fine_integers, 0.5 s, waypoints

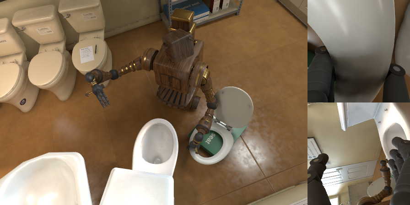R 599 -325 744, 52 82 -22, -9 -20 -97, 116, tips 0 -68 145, 23 66 147, 0 65 147, -23 66 147. L 502 339 119, 24 -13 -96, 40 -89 22, 4, tips 0 13 141, 23 -7 144, 0 -9 144, -23 -15 145. Camera 1054 462 2027, -39 -30 -87, -43 90 -12
59925,-32524,74405,-17506,4792,-4240,11566,0,-6790,14520,2303,6596,14683,0,6546,14678,-2303,6594,14703,50201,33908,11866,28698,6409,3131,382,0,1270,14097,2303,-708,14417,0,-881,14409,-2303,-1533,14505

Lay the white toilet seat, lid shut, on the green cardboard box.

59901,-32504,74436,-17507,4788,-4243,11583,0,-6777,14528,2303,6646,14670,0,6582,14669,-2303,6630,14693,50510,33724,9289,28390,6511,2949,0,0,-310,13401,2303,-628,14387,0,-277,14208,-2303,-800,14283
